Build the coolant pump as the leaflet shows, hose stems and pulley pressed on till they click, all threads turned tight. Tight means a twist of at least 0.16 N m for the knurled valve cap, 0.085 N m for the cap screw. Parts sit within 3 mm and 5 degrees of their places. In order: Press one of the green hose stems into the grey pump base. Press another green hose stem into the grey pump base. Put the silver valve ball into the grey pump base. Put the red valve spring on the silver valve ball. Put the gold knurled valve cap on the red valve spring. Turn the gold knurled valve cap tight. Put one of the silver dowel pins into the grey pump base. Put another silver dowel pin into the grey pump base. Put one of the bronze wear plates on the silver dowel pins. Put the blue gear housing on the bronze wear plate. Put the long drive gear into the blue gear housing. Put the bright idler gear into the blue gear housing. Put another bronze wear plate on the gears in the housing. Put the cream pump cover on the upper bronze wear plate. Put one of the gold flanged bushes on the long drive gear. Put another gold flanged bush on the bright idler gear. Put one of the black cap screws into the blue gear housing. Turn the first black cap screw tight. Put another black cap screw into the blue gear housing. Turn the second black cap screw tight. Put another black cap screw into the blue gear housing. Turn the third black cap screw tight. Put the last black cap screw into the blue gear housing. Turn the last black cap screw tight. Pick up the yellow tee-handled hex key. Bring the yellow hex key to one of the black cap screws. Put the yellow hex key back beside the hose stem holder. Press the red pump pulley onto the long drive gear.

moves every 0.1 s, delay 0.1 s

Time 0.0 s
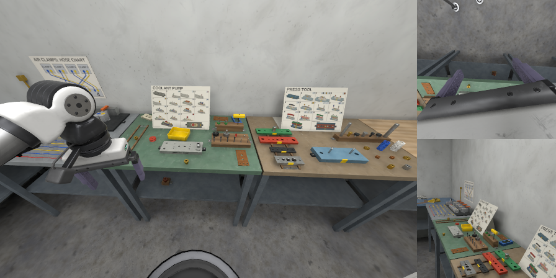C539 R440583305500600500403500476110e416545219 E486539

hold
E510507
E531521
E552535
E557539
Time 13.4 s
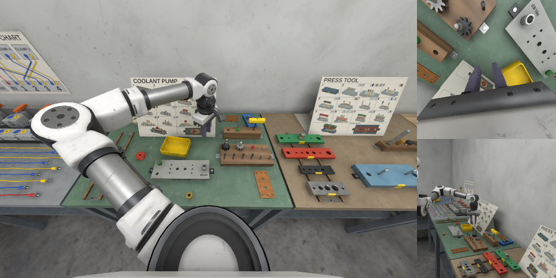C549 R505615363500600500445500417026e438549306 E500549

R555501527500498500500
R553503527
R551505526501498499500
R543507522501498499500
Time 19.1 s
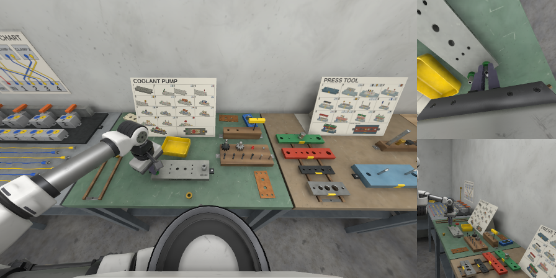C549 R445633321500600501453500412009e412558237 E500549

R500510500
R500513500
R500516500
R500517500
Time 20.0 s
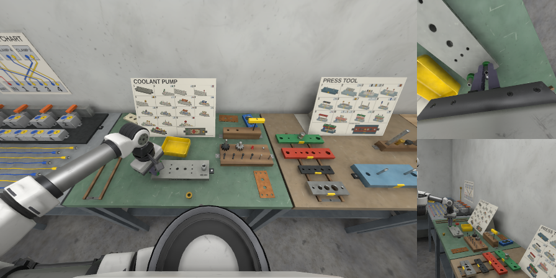C549 R445634321500600501453501412009e412559238 E500549

R500499500
R500498500
hold
hold
R500498500500500499513
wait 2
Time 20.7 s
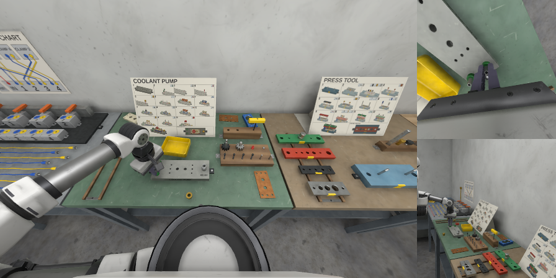C549 R445634321500600501453501412009e412558237 E500549

hold
hold
hold
R500493500
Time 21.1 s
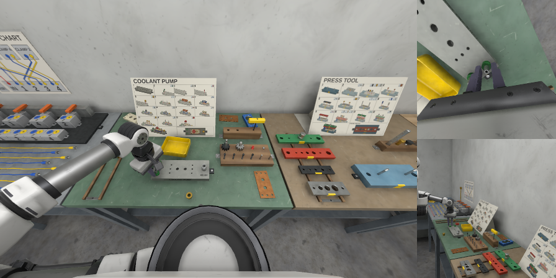C549 R445633321500600501453501412022e412558237 E500549

R500478500
R508469502500500500504
R523471506
R539478510
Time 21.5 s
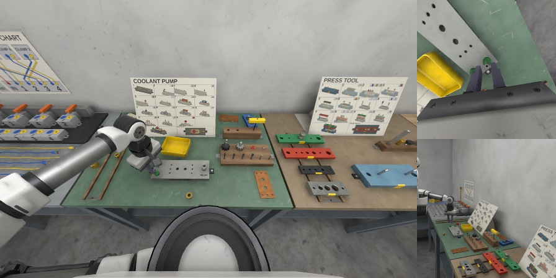C549 R448624322500600501453501412022e414553238 E500549

R551486514
R557492516500501500500
R559495517
R559497516
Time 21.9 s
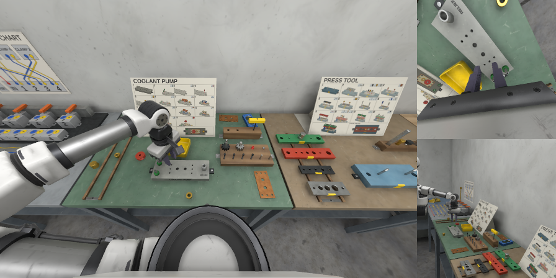C549 R470618327500600501452501412026e416547258 E500549

R559499516e511508560
R559500516500501500500e516511562
R559501517
R558502516500501499500
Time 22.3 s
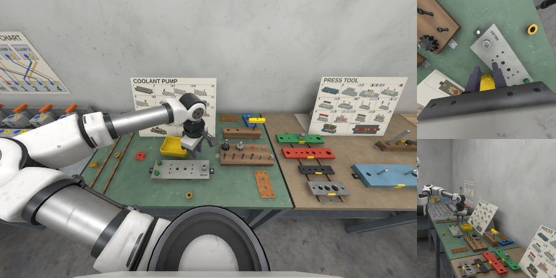C549 R495617334500600500452500413026e423548285 E500549

R558503516
R559504516
R559505516500501500500
R558506516
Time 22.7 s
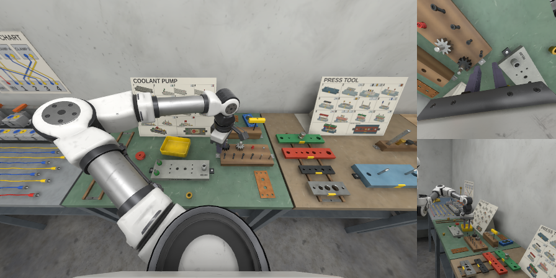C549 R518618340500600500451500413026e435547303 E500549

R558507516
R558508516501501499500
R558510516
R556512516
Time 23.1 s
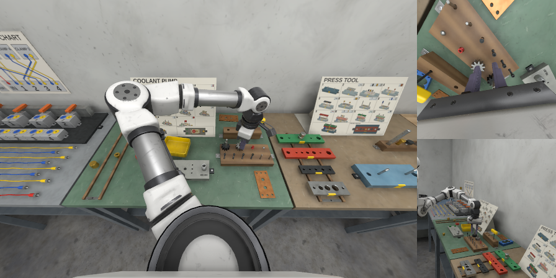C549 R546622348500600500450500413026e462550325 E500549

R553514515
R543516512500501500500
R530518509
R516514506
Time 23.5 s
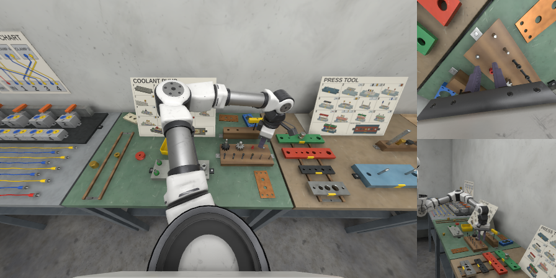C549 R567628353500600499449499414026e481555333 E500549

R506507502
hold
hold
hold
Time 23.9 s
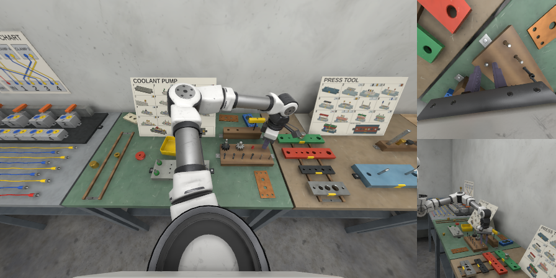C549 R570631354500600500449500414026e482557334 E500549

R499504500
R499507500500501499500
R499508500
R500507500
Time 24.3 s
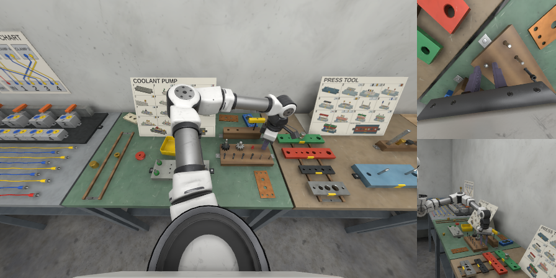C549 R569633354501600500448500414026e482558334 E500549

R500507500
R500507500500500500474
hold
hold
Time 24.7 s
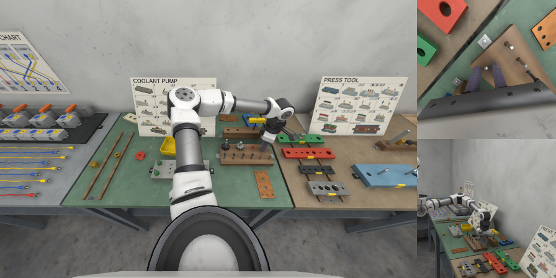C549 R569636354501600500448500414017e482559334 E500549

hold
R500500500
hold
hold
R500495500
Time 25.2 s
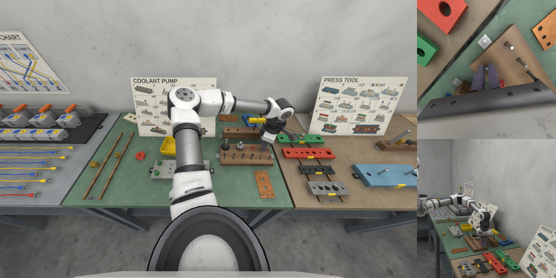C549 R569636354501600500448500414009e482559334 E500549

R498488499
R486479495500499500500
R471473489
R457475483500499500500
